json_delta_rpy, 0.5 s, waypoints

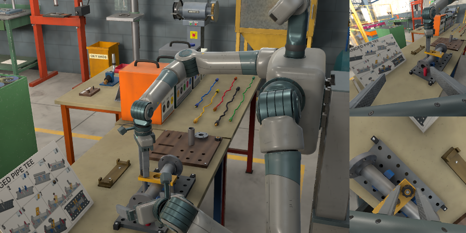R 588 13 117, 1 0 -100, 58 -81 1, 43. L 428 425 261, 65 -65 -41, -71 -71 0, 128. Base. Camera -8 1430 986, 29 -88 -38, -95 -31 -1

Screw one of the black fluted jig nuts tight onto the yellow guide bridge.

{"right": {"position": {"x": 0.6, "y": 0.4, "z": -0.2}, "rotation": {"roll": 0.4, "pitch": 0.3, "yaw": 69.1}}, "left": {"position": {"x": -0.1, "y": 0.0, "z": 0.0}, "rotation": {"roll": 0.1, "pitch": 0.0, "yaw": 0.0}}, "base": {"forward": 0.0, "left": -0.1, "turn_left": 0.0}}
